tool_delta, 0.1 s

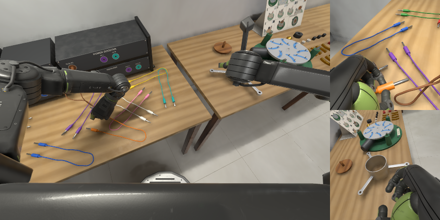R 243 371 430, -23 67 71, 97 17 16, 14, tips 17 27 106, 17 68 108, 6 44 74, -10 40 66, -22 39 59. L -325 591 348, -45 86 26, 43 -4 90, 0, tips 18 -36 106, 19 -57 107, 6 -44 63, -10 -42 57, -22 -41 52. Base. Head 0 58. Camera 640, 0 85 52, 100 0 0

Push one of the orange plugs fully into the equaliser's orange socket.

R500500500500500500501t500500500i500500500m500500500r500500500l500500499 L529542482478497524500t501486492i503515492m500499498r499499499l500500499 B500500500
